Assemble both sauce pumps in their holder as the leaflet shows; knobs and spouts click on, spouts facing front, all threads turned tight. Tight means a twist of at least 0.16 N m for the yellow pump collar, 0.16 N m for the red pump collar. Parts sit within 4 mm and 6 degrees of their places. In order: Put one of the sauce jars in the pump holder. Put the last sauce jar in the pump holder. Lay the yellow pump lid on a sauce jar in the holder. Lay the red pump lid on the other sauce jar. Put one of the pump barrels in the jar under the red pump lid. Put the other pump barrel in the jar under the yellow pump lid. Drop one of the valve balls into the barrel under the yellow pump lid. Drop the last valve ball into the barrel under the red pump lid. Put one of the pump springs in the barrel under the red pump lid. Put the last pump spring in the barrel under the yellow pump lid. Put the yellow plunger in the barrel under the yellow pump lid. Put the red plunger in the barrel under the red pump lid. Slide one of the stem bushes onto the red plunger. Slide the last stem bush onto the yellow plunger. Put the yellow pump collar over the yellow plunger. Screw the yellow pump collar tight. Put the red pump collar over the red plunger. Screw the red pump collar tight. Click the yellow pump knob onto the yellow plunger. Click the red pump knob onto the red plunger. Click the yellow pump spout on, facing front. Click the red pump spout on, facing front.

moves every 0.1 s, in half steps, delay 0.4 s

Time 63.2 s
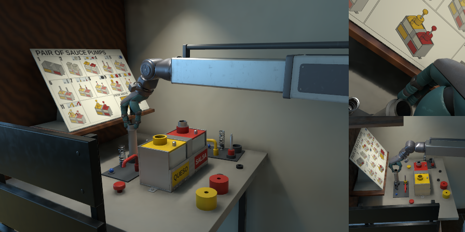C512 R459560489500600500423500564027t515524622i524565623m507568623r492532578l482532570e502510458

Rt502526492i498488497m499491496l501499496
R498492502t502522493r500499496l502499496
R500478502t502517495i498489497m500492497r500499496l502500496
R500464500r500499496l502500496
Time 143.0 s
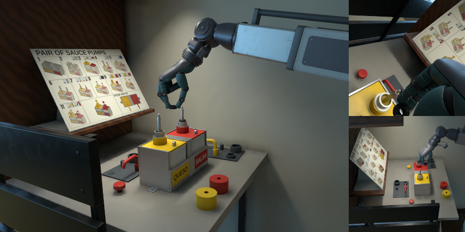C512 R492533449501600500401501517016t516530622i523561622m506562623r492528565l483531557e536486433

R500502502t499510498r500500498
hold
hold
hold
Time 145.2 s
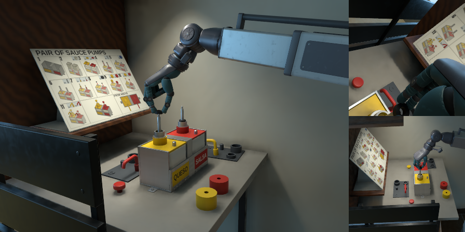C512 R487539449500600500401500517016t515530623i523561622m506562623r492529564l483531557e534492432

R500510500
hold
hold
hold
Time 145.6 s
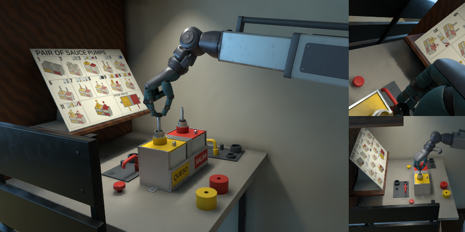C512 R486541449500600500401500517016t515531622i524561623m506562623r492529564l483531557e534495432

R500510502
R500522502
R498530500
R498534500
R500532500
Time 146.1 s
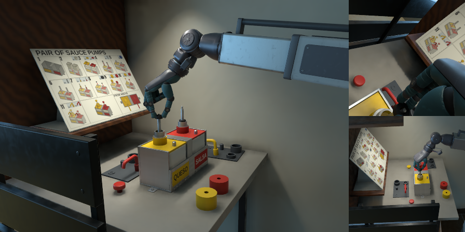C512 R487542449500600500401500517016t515531622i524561623m506562623r492529564l483531557e534496432

R500524502
R498514502
hold
hold
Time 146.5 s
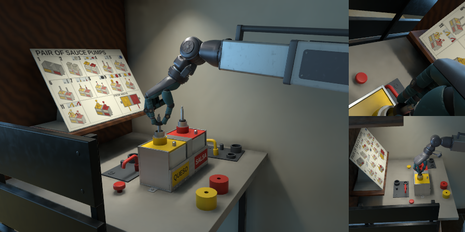C512 R487548449500600500401500517016t515531622i524561623m506562623r492529564l483531557e534500432

hold
Rt500505499i500499500m500496499r500500499
Rt500499500i500501500m500499500r500500501l500500501
R500500500500502500500m500501500r499500500l499500500
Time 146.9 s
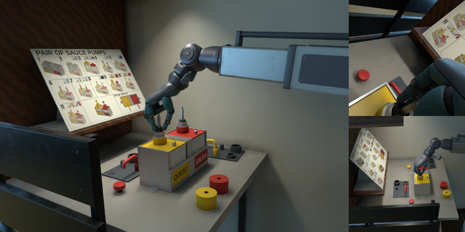C512 R486552449500600500401500517016t515531622i524561623m506562623r492529564l483531557e534503432

Ri500501500r500500499l501500500
R500500502500502500500t500500499i500501500m500501499r500500499l501500500
Rt500499500i500502501m500501500l501500500
Rt500495500i500505500m500506500r500500501l500500501
R498500500t500493500i500508500m500508500r499501505l500500502
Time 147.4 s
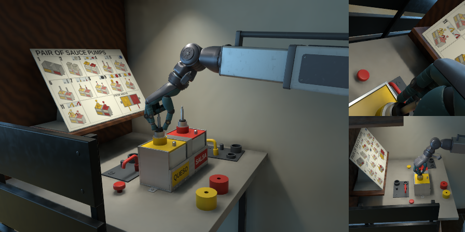C512 R487552449500600500402500518018t515529622i524562623m506563624r492529565l483531557e534503432

Rt500496500i500507500m500506500r500501506l500500508
Ri500504500l500499508
Rr500501503l499501509
R498498502r499501503l500501505
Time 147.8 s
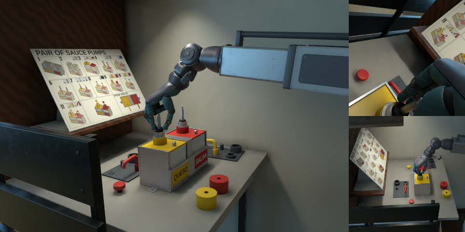C512 R487552449500600500402500518025t515526622i524565623m506567623r492528566l483531557e534503432

R495492507r499501503l500502505
R491490511r500501503l500501502
R487494513r500501503l500501502
R485500514l501501502
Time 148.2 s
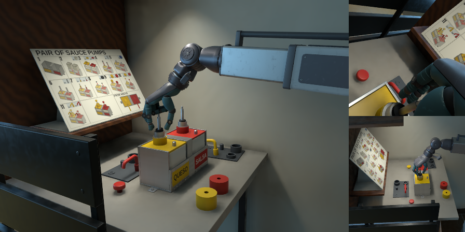C512 R486552449500600500402500518032t515523622i524571624m506571623r492530572l482530565e534503432

R489506511r500500502
R493510509
R496510504l500500501
R500510500
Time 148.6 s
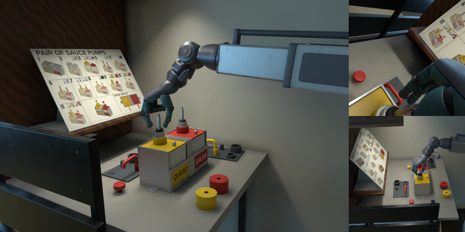C512 R484550451500600500402500518032t515523622i524571623m506571623r492531577l481532569e531502434

R500510500
R500508502
R498510502
hold
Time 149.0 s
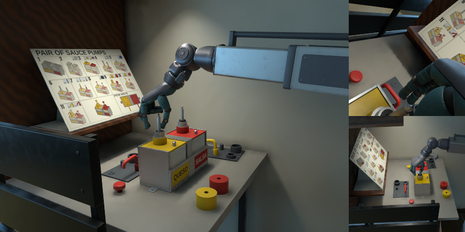C512 R483552452500600500402500518033t515523622i524571623m506571623r492531578l482532570e531503435

R498510502
Rt500500501
hold
hold
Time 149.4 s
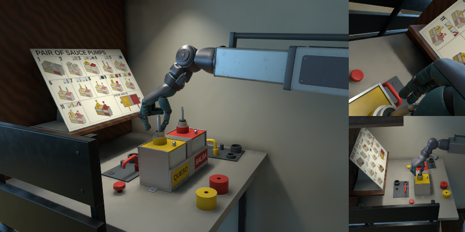C512 R483553452500600500402500518032t515524622i524571623m506571623r492531579l482532570e531504435

R498500502
R498492500
R504488496
R511488489
R514492484
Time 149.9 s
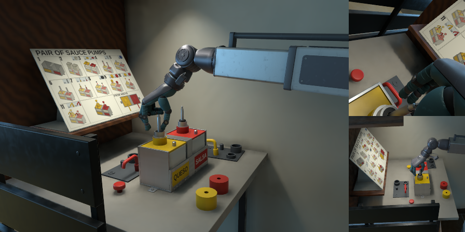C512 R484553452501600500402501518032t515524622i524571623m506571623r492531579l482532570e530504435

R515496486
R509500493
hold
hold
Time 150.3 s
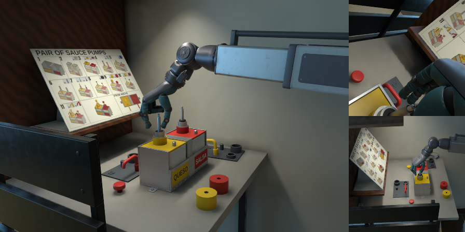C512 R485550450500600500402500518032t515524622i524571623m506571623r492531579l482532570e533502433

hold
R498484500t500499499i500502499m500501499
R498464500t500495499i500505499m500505499
R500446502t500492500i500508500m500508500
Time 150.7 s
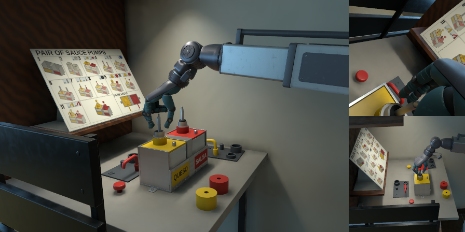C512 R487550449500600500402500518032t515524622i524571623m506571623r492531579l482532570e534502432

R504442498498500500500t500489500i500510500m500510500
R523474473494492501500t500489500i500511500m500511500
R547520447490482501500t500490500i500509500m500509500
R559550431490478501500t500494500
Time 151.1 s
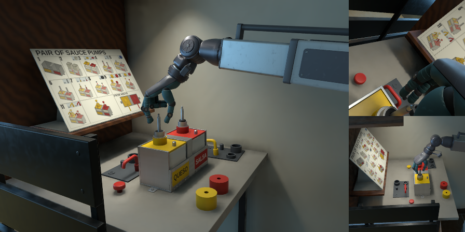C512 R487543449500600500402500518041t515520622i524576623m506576623r492531579l482532570e534496432

R563566427488476499500
R564570425486474499500
R564572425486474499500
R562574425486474498500
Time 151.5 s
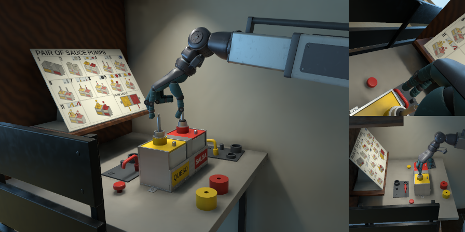C512 R495544438499600495400500508064t515508622i524587623m506587623r492531579l482532570e543498427

R559574429488476497500
R548580441490480497500
R534582458492486497500
R518568478496492498500
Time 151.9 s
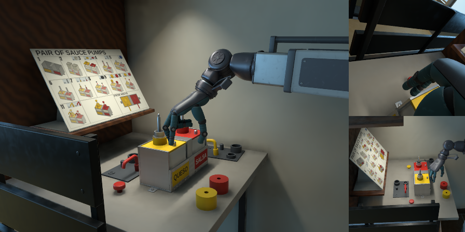C512 R507558423500599486400499491066t515507622i524588623m506588623r492531579l482532570e552508421

R505548493
R500524500
hold
hold
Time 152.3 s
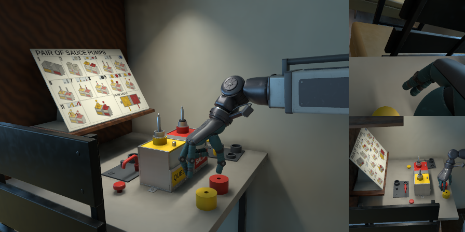C512 R517576411504598480402499478066t515507622i524588623m506588623r492531579l482532570e561525415

R500518502
R500538502
R498544500
R498540500
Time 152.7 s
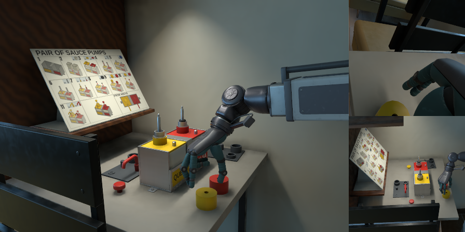C512 R517579411504598480403500478066t515507622i524588623m506588623r492531579l482532570e561527415

R498524502
hold
hold
hold
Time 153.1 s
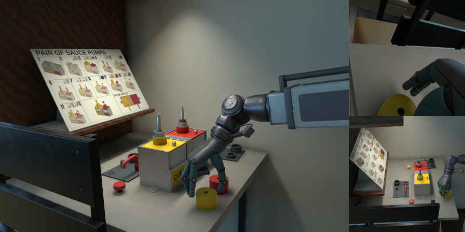C512 R517588411504598480403500478066t515507622i524588623m506588623r492531579l482532570e560534415

Rt500503500i500498500m500497500
Rt500505500i500497500m500495500
Ri500497500m500495500
Rt500503500i500496500m500495500
Rt500502500i500496500m500495500
Rt500502500m500495500
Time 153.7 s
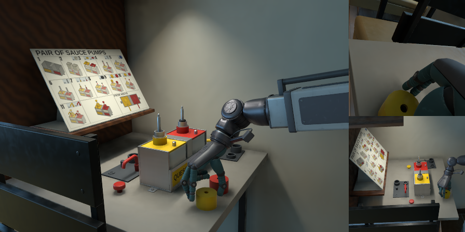C512 R517588411504598480403500478061t515509622i524586623m506585623r492531579l482532570e560535415

Rt500503500i500497500m500495500
Rt500503500i500496500m500495500
Rt500499500m500499500
Rt500501500i500501500m500499500
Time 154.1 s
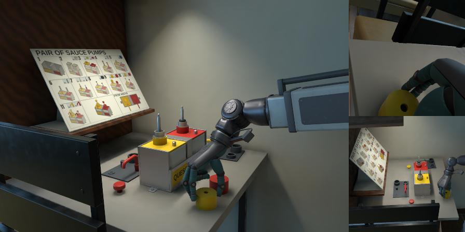C512 R517588411504598480403500478052t515513622i524582623m506579623r492531579l482532570e560535415

Rt501512498i499497500m500494499r500499497l501500499
Rt501523495i499492499m500489497r500499496l501499496
Rt502528493i499487499m500486496r500499496l502499496
Ri499487499m500485496r500499496l502499496
R500492500t502527493i499485498m500483495r500499496l502500496
R500476500r500499496l501499496
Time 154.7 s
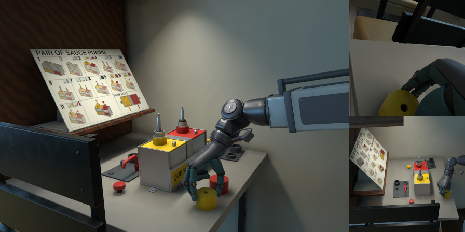C512 R517588411504598480403500478048t516515622i524579623m506577623r492531577l482532569e560535415

R498448502i498486498r500499496l501499496
R498414502t502529492i498488498r500499496l500499496
R497390506i498488499r500499496
R494380515r500499496
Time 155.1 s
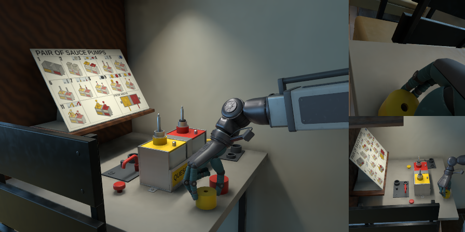C512 R518586411504598480403500478046t515515622i524577623m506576623r492530572l484531563e560533415

R485384530498500498500r500499496l500501499
R475392547
R463404564
R446420578r500501498l501501499
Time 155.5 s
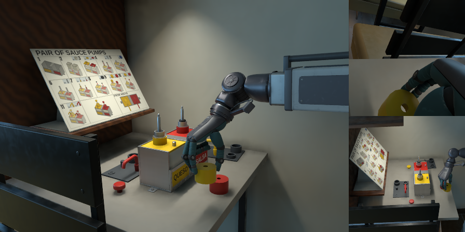C512 R517564412504598481403500478046t516516622i524578623m506576623r492528568l483530559e560515416

R433434586
R425442586
R421448585r499501498
R416452583
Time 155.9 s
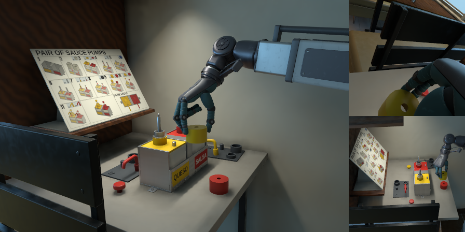C512 R509543425505598480403500478046t516516622i524578623m506576623r492528566l483531558e551498428

R431476568
R456518543
R480544518
R493546507
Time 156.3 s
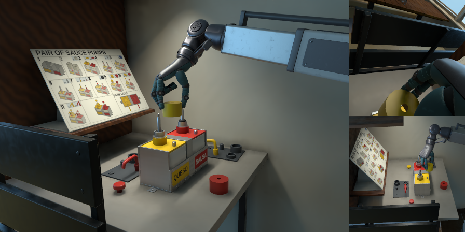C512 R492531444505598479403501477046t516516622i524578623m506576623r492529565l483531557e534487447

R498532500
hold
R500502500
hold
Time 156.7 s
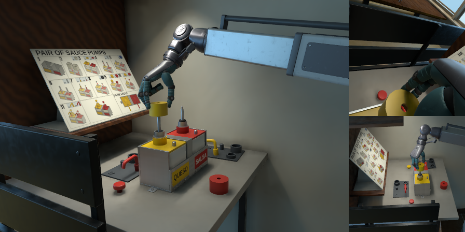C512 R486537450505598479403500477046t516516622i524578623m506576623r492529565l483531557e528492453

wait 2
R500502502502500500500
R500506502
R500508500504500502500
R500510500504500502500
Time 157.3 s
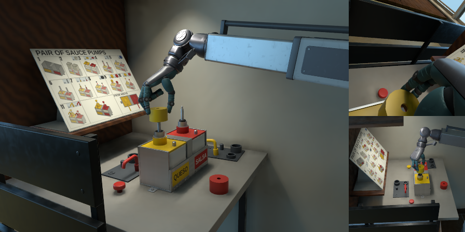C512 R486539450505598480403500478046t516516622i524578623m506576623r492529565l483531557e528494452

R500510500
R498510500502500500500
R498512500
R500512502
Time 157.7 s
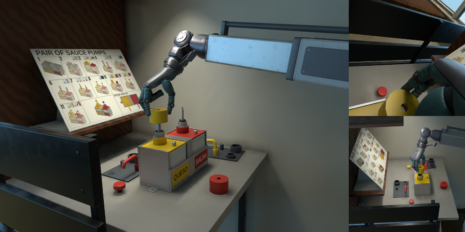C512 R486541450504598482403500478046t516516622i524578623m506576623r492529565l483531557e529495451

R500510502
R500510500
R500510500
R500510502
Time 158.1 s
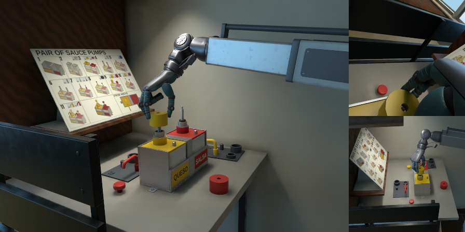C512 R486543450504598483403500478046t516516622i524578623m506576623r492529565l483531557e528497451

R500510502
R500510500
R498510500
R498512500
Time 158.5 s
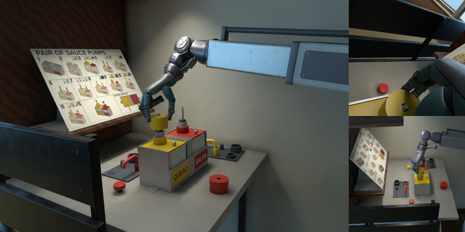C512 R486545450504598483403500478046t516516622i524578623m506576623r492529565l483531557e529498451

R500512500
R500510502
R500510502
R500510500
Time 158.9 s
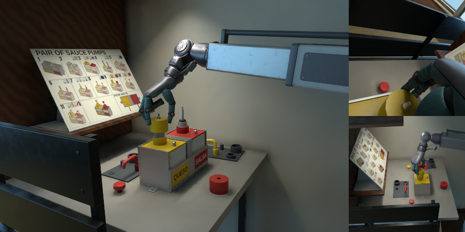C512 R486548450504598483403500478046t516516622i524578623m506576623r492529565l483531557e528501451

R500510500
R498510500
R498510502
R500510502
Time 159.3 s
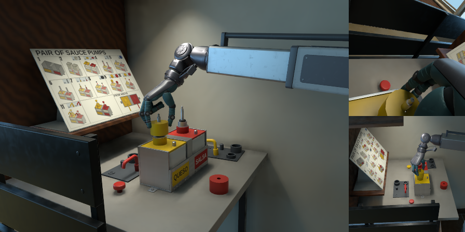C512 R486550450504598483403500478046t516516622i524578623m506576623r492529565l483531557e529503451

R500510500
R500510500
R498508500
R500500500
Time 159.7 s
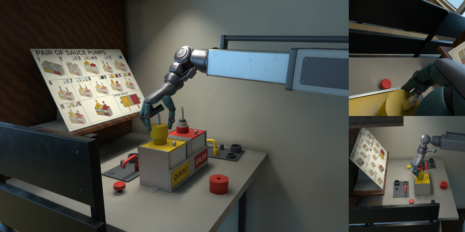C512 R486552450504598483403500478046t516516622i524578623m506576623r492529565l483531557e529504451

hold
R498500502
hold
hold
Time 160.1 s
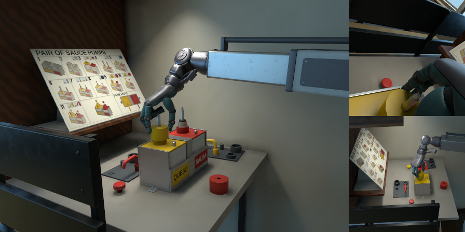C512 R486553450504598483403500478046t516516622i524578623m506576623r492529565l483531557e529506451

hold
R500500500500512500500
R500500502500526500500
R502500502500546500500
